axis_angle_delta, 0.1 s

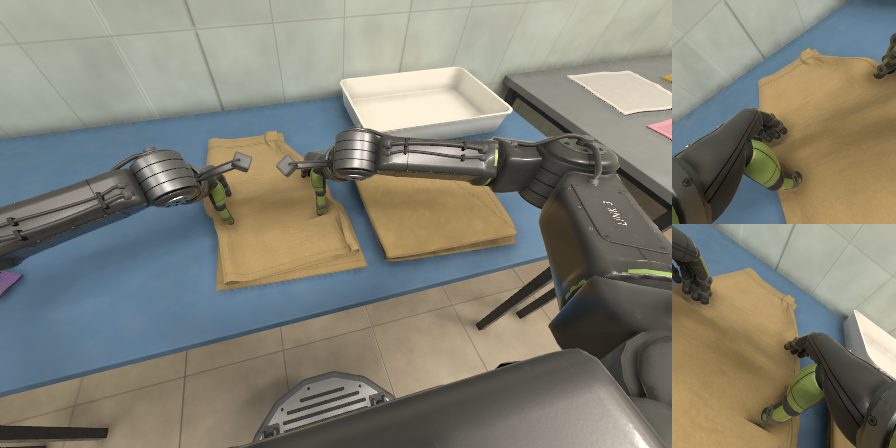R 530 -73 803, 8 16 -98, 99 8 10, 96, tips 15 -9 123, 21 106 124, 4 107 125, -12 106 122, -28 105 102. L 537 119 799, 6 -10 -99, -99 -11 -5, 64, tips 15 -7 125, 21 -86 126, 4 -86 126, -13 -87 121, -28 -89 109. Base. Head -14 52. Camera 95 -18 1241, 60 -15 -79, -24 -97 0

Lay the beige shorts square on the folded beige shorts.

right position: -0.4 0.0 0.0; thumb: 0.0 0.0 0.0; index: 0.0 0.0 0.0; middle: 0.0 0.0 0.0; ring: 0.0 0.0 0.0; little: 0.0 -0.1 0.0
left position: 0.0 0.0 -0.2; rotation: 0.42 -0.88 0.22 0.2; gripper: 6.3; thumb: 0.0 -0.2 0.0; index: 0.0 0.0 0.0; middle: 0.0 0.0 0.0; ring: 0.0 0.1 0.0; little: 0.0 0.1 0.1
base: 0.0 0.0 0.0
